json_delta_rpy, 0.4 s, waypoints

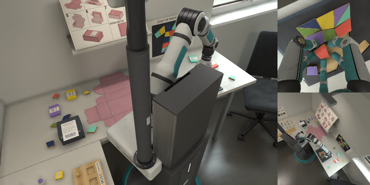R 132 -512 838, -5 23 -97, 99 -10 -7, 45, tips 0 -31 147, 29 -9 146, 18 24 146, -18 24 147, -29 -9 147. Base. Camera -348 437 1688, 56 -48 -68, -69 -72 -6

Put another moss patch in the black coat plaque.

{"arm": {"position": {"x": -2.9, "y": 4.2, "z": 0.4}, "thumb": {"thumb_x": 0.0, "thumb_y": -0.4, "thumb_z": 0.6}, "index": {"index_x": 0.7, "index_y": -0.6, "index_z": -0.1}, "middle": {"middle_x": -0.1, "middle_y": -0.1, "middle_z": 0.0}, "ring": {"ring_x": -0.1, "ring_y": 0.5, "ring_z": 0.5}, "little": {"little_x": -0.7, "little_y": -0.3, "little_z": -0.7}}}
